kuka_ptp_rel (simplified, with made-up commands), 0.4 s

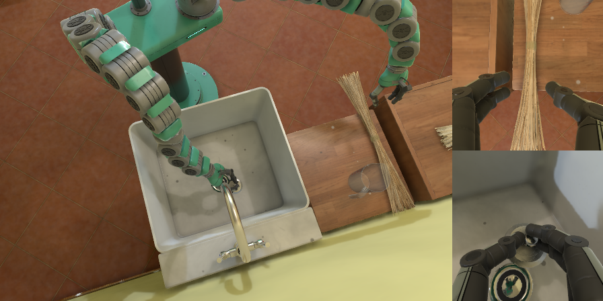R joints 7 20 -13 26 -36 -14 97, 764 -58 673, 60 42 -68, 72 -65 23, 6, tips 0 -11 144, 12 5 144, -12 17 147. L joints 10 22 14 6 8 24 32, 820 563 889, 42 -8 -91, -30 -95 -6, 46, tips 0 32 145, 12 -31 147, -12 -31 147. Camera 863 -161 1893, -19 12 -97, 54 84 0

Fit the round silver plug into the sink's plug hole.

R: PTP_REL {A1 1.42, A2 0.43, A3 -1.64, A4 1.26, A5 7.08, A6 -2.16, A7 -6.79}
R: GRIP(0.0)
R: SET_thumb({thumb_x 0.0, thumb_y -1.1, thumb_z 1.1})
R: SET_index({index_x 0.0, index_y 1.1, index_z 0.1})
R: SET_middle({middle_x 0.0, middle_y 0.0, middle_z -1.0})
L: PTP_REL {A1 -0.32, A2 1.86, A3 -0.15, A4 -1.47, A5 4.09, A6 0.41, A7 -0.07}
L: GRIP(46.1)
